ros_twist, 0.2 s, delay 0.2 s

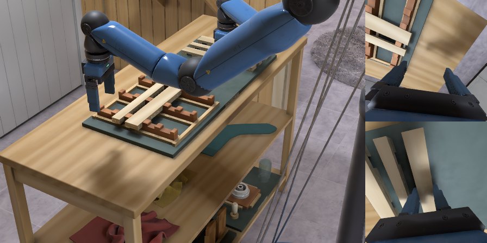R 422 -552 31, 0 0 -100, 24 97 0, 35. L 634 69 177, 0 0 -100, 0 100 0, 94. Base. Camera -2 1337 999, 25 -80 -54, -96 -30 -1

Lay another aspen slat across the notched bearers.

right_twist: {linear: {x: 0.002, y: 0.039, z: 0.147}, angular: {x: 0.00, y: 0.00, z: 0.16}}
right_gripper: {position: 0.000}
left_twist: {linear: {x: 0.000, y: 0.000, z: 0.000}, angular: {x: 0.00, y: 0.00, z: 0.00}}
left_gripper: {position: 0.094}
cmd_vel: {linear: {x: 0.000, y: 0.000}, angular: {z: 0.00}}
